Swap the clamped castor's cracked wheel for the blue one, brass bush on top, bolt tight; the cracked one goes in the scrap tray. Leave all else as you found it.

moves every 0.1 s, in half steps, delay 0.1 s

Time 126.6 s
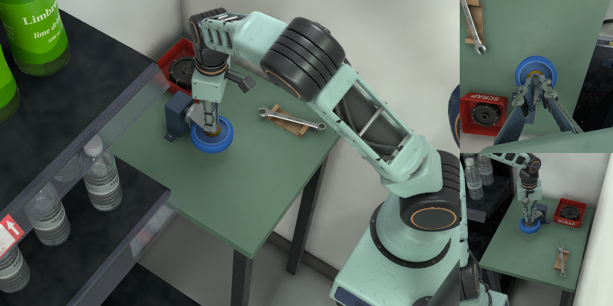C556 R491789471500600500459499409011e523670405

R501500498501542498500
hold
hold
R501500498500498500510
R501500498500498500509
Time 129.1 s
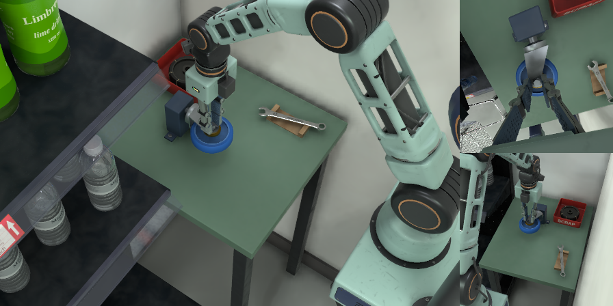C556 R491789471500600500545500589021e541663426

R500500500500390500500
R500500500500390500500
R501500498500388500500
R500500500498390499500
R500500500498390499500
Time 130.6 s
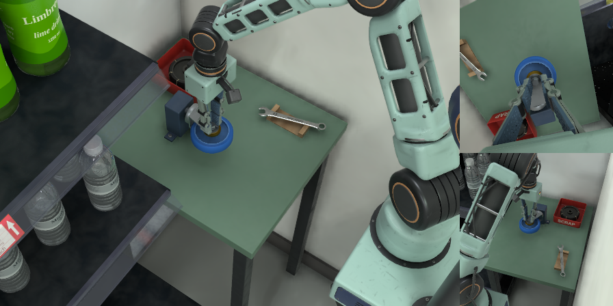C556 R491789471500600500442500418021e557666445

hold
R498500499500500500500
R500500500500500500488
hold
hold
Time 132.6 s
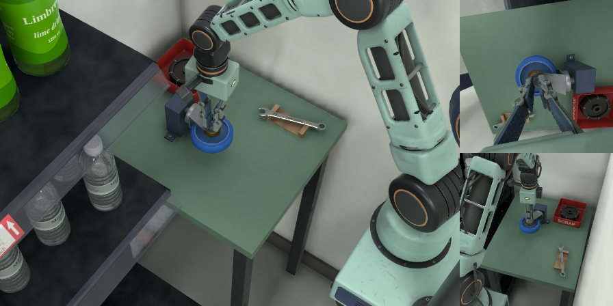C556 R492789471500600500414500551011e549663435

R495500496500542500500
R495500496500568500500
R495500496500596500500
R495500496500610500500
R494500498500612500500
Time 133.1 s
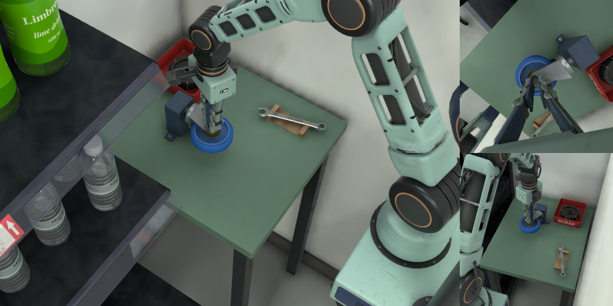C556 R492789471500600500469500595011e545663431

R494500498500612500500
R494500498500610500500
R496500498500610500500
R496500498502612501500
R496500500503614499500
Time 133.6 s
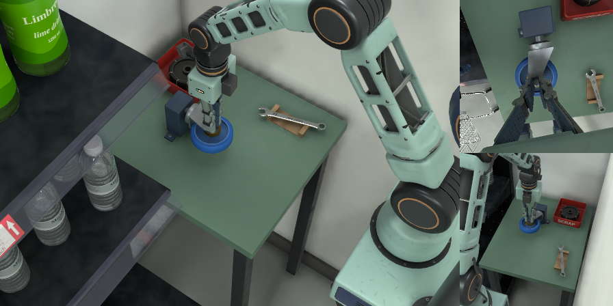C556 R492789471500600500566500575011e540663424

R496500500500612500500
R497500501500610500500
R497500501502612501500
R497500501503612499500
R497500501503610499500
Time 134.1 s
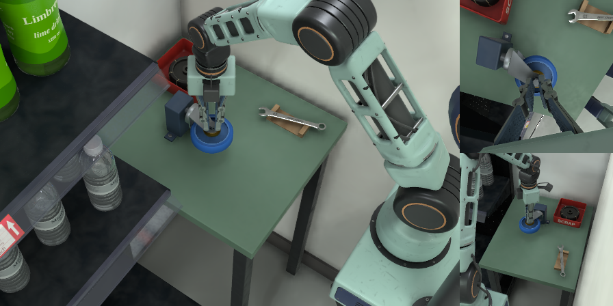C556 R491789470500600499598500480011e534664418

R499500502502612501500
R499500502502610501500e472512469
R500500500503610499500
R500500500503612499500
R502500501500610500500
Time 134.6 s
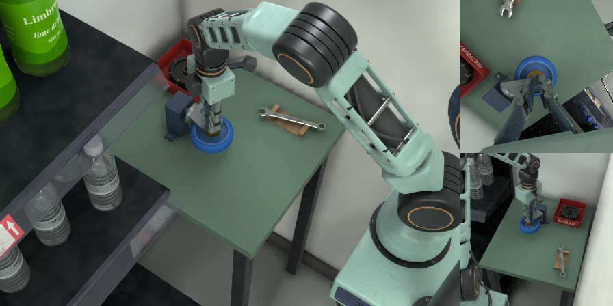C556 R491789471500600500531500405011e527668410

R502500501500612500500
R503500499503610499500
R501500498503602499500
R501500498501564498500
hold
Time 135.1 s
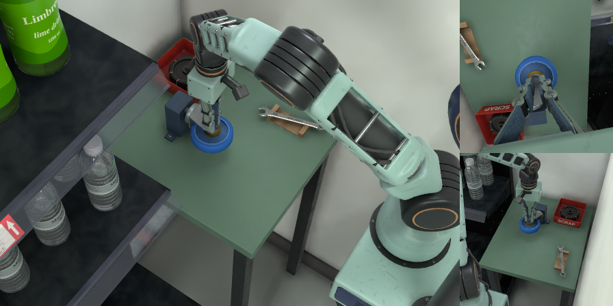C556 R491789471500600500445500417011e521672404

hold
R501500498500500500500
hold
R501500498500500500510
R501500498500498500509
hold
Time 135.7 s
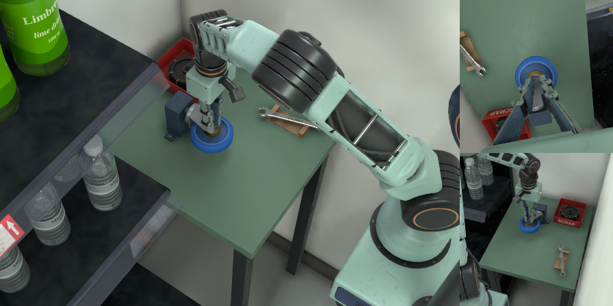C556 R491789470500600500444500417021e521672403

hold
R500500500500492500500
R500500500500454500500
R502500501498414499500
R502500501498392499500
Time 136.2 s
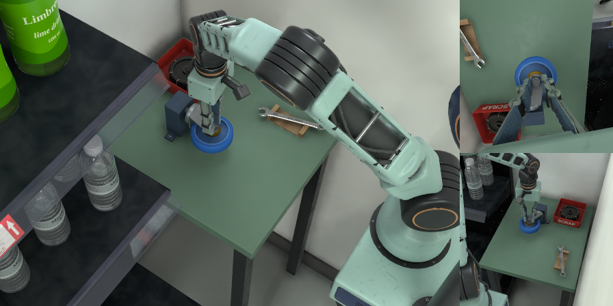C556 R491789470500600500474500403021e523670406

R499500502500388500500
R498498499500390500500
R500500500500390500500
R500500500498390499500
R500500500498388499500
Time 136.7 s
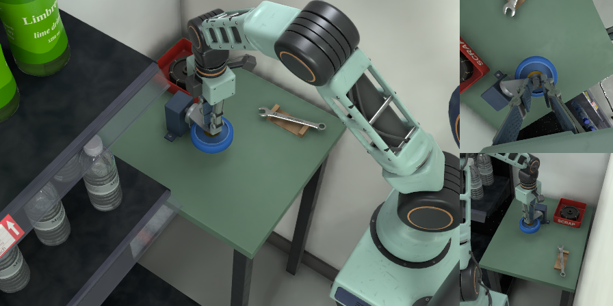C556 R491789471501600500571500429021e530666413

R500500500497388501500
R500500500497390501500
R500500500500390500500
R498500499500390500500
R500500500500390500500
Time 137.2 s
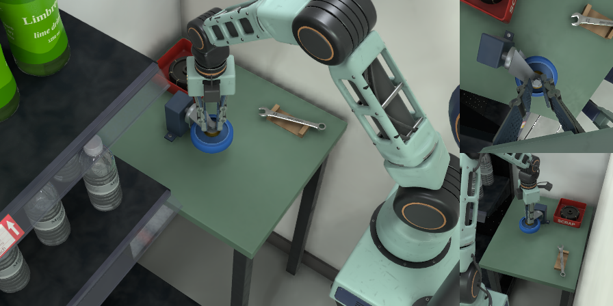C556 R491790470501600500597499526021e536664420

R500500500497390501500
R500500500498390499500
R500500500500390500500
R500500500500388500500
R500500500498390499500e516500519
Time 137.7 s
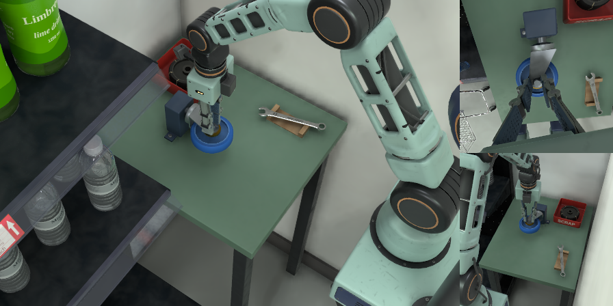C556 R491789471500600500526500597021e542663427

R500500500498388499500
R500500500497390501500
R500500500499390502500
R500500500500390500500
R499500497500388500500
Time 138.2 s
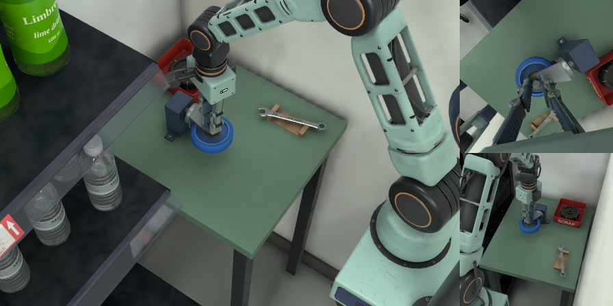C556 R491789471500600500429500571021e547663433

R500500500500388500500
R502500501500390500500
R500500500498390499500
R498500499498390499500
R498500499499388502500
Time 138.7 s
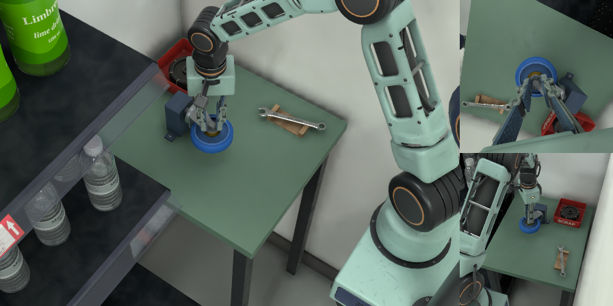C556 R491789471501600500404501473021e553665441

R500500500499390502500
R500500500500398500500
R500500500500436500500
R500500500
hold
